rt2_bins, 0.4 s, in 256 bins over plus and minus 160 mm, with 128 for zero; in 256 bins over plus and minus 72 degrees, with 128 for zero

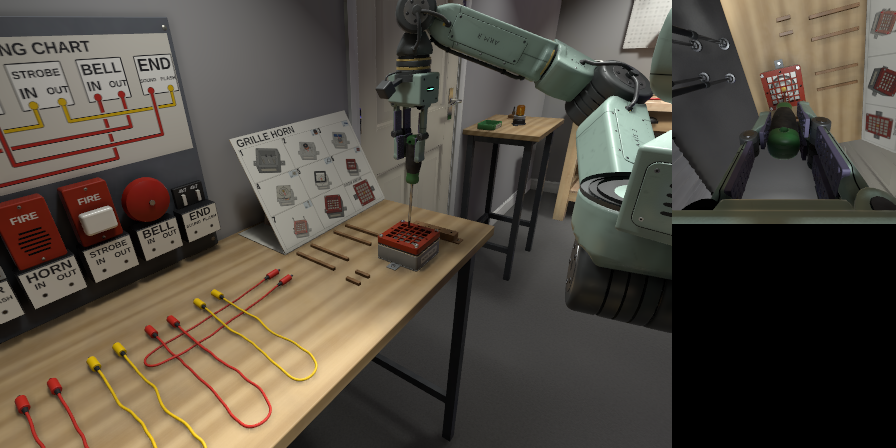R 636 -76 247, 0 0 -100, 100 -2 0, 31. Base. Camera 131 483 449, 73 -52 -44, -60 -80 -6

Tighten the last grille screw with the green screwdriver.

0 95 148 126 128 128 209 209 128 128 128
